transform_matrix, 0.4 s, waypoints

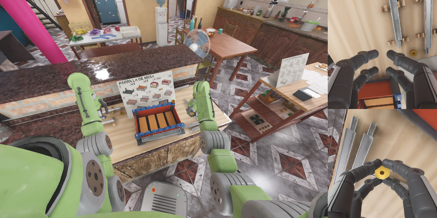R 624 -113 1012, 1 0 -100, 53 85 1, 0, tips 19 -8 146, 18 7 145, -18 6 145, -18 -7 146. L 444 463 1113, 0 0 -100, 97 24 0, 13, tips 19 15 146, 18 -15 146, -18 -15 147, -18 15 146. Base. Camera 110 14 1676, 62 11 -78, 17 -99 0
right matrix: -0.845 0.534 0.009 0.624 0.534 0.845 0.001 -0.113 -0.007 0.005 -1.000 1.012; gripper: 0.000; thumb: 0.019 -0.008 0.146; index: 0.018 0.007 0.145; middle: -0.018 0.006 0.145; ring: -0.018 -0.007 0.146
left matrix: -0.240 0.971 0.000 0.444 0.971 0.240 0.002 0.463 0.002 0.000 -1.000 1.113; gripper: 0.013; thumb: 0.019 0.015 0.146; index: 0.018 -0.015 0.146; middle: -0.018 -0.015 0.147; ring: -0.018 0.015 0.146
base: 0.000 0.000 0.000

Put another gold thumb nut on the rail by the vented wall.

right matrix: -0.999 0.054 -0.001 0.577 0.054 0.999 0.001 -0.090 0.001 0.001 -1.000 1.055; thumb: 0.018 -0.003 0.143; index: 0.018 0.000 0.142; middle: -0.018 -0.001 0.142; ring: -0.018 0.001 0.142
left matrix: -0.240 0.971 0.000 0.443 0.971 0.240 0.001 0.463 0.001 0.001 -1.000 1.112; index: 0.018 -0.014 0.147; middle: -0.018 -0.014 0.147
